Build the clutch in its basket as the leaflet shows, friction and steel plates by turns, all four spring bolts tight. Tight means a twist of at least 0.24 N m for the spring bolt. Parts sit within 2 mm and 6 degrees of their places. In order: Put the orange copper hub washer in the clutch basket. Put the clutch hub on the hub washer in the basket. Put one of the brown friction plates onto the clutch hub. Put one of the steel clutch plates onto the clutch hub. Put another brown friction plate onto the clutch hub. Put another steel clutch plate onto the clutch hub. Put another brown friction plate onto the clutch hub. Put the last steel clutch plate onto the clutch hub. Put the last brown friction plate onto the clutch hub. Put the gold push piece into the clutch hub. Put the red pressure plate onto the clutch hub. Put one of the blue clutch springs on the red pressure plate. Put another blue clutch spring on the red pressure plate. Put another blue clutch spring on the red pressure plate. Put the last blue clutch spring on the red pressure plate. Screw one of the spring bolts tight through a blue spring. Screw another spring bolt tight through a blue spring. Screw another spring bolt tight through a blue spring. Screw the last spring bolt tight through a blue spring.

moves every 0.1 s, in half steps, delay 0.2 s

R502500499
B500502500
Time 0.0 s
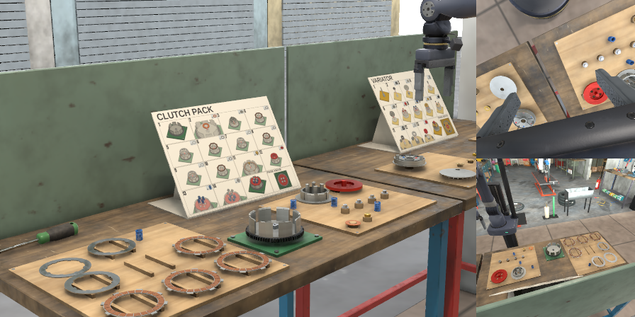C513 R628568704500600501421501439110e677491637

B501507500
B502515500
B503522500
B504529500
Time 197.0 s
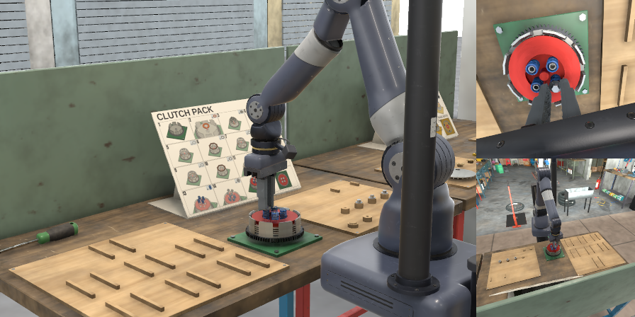C513 R513619630499600501449500414016e556497595

R502498499500392500500
R500500500502392499500
R500500500502392499500
R502500499500392500500
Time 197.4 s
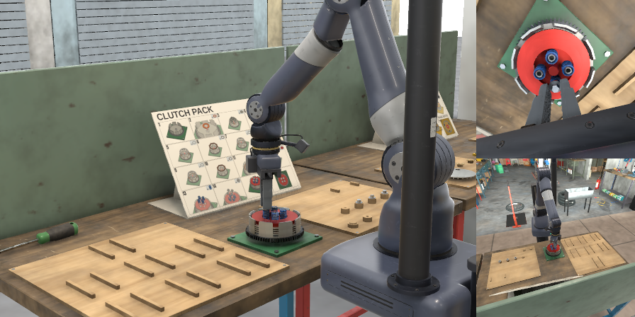C513 R513619630500600500526500404016e556497595

R503498501500392500500
R503498501500392500500
R502498499500392500500
R502500499500402500500
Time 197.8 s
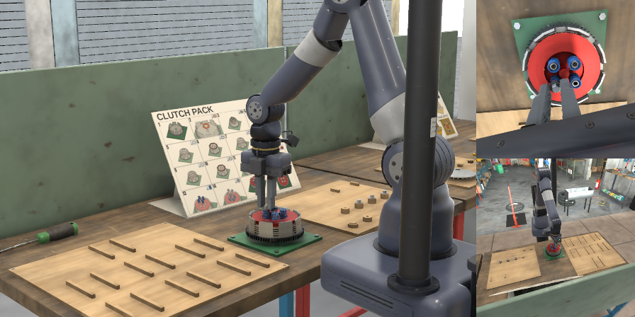C513 R513619630500600501588500453016e556497595

R502500499500438500500
hold
hold
R502500499500500500484
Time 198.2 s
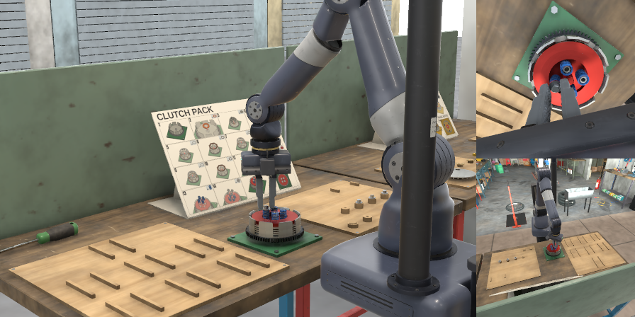C513 R513619630500600500600500508016e556497595

hold
hold
hold
hold
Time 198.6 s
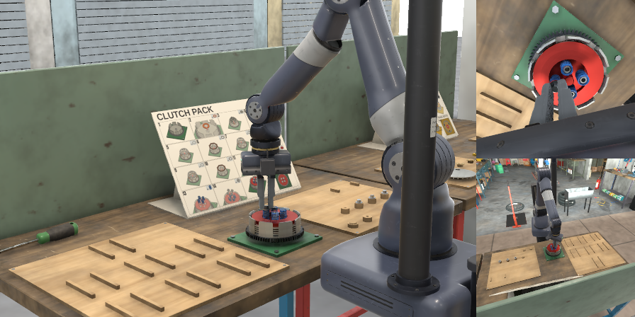C513 R513619630500600500600500509009e556497595

hold
R503498501500544500500
R503498501500590500500
R502498499500606500500
R502498499500606500500
R502498499500608500500
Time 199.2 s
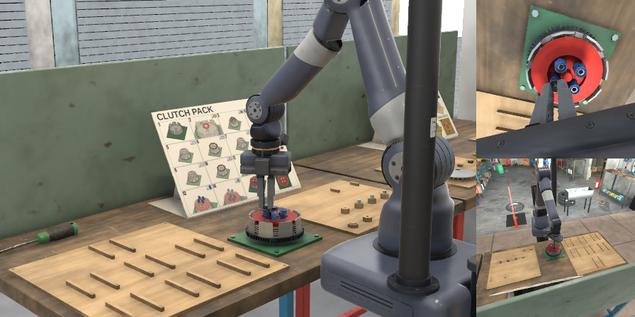C513 R513619630500600500594500467009e556497595

R502498499500608500500
R502498499500606500500
R503500501500606500500
R503498501500606500500
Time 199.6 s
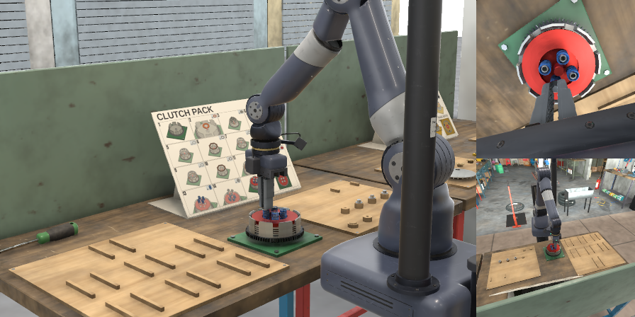C513 R513619630500600501532501405009e556497595

R502498499500608500500
R502498499500608500500
R502498499500606500500
R502498499500606500500
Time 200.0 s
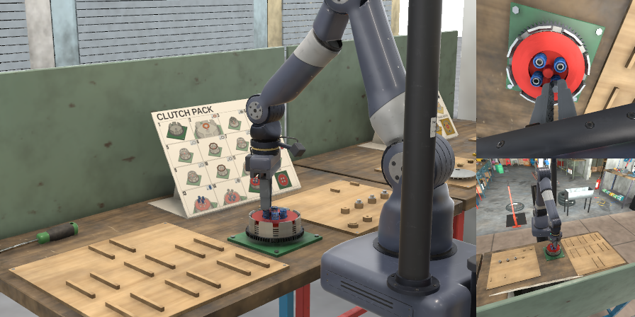C513 R513619630500600501464501407009e556497595

R502498499500606500500
R502498499500608500500
R502498499500608500500
R502498499500606500500
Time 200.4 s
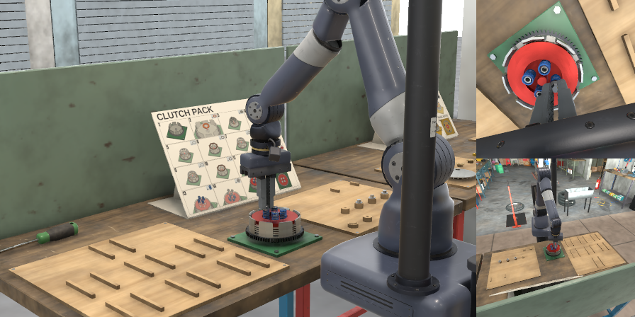C513 R513619630500600501408500461009e556497595

R502498499501606502500
R502498499501608502500
R502498499500606500500
R500498500500606500500
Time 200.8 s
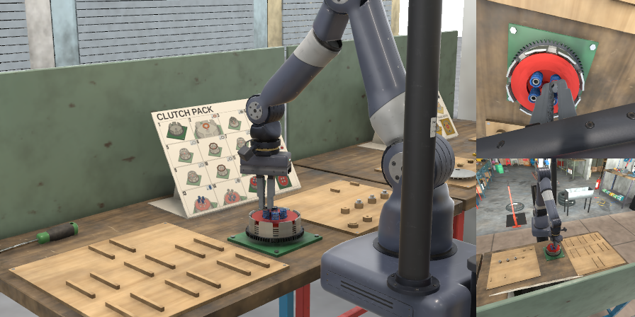C513 R513620630500600501408499539009e556497595

R502498499500606500500
R502498499501606502500
R502498499501608502500
R500498500500608500500
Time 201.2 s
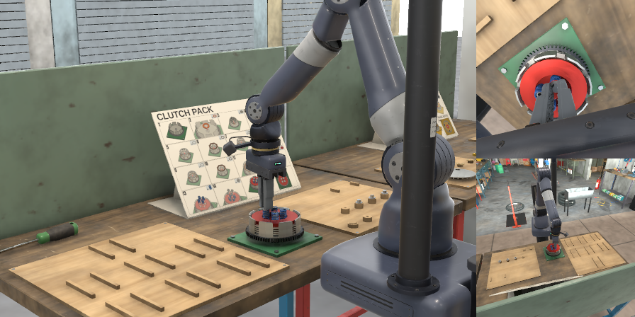C513 R513620630500600501463499593009e556497595

R500498500500600500500
R502498499500566500500
R503498501500528500510
R503498501500508500507
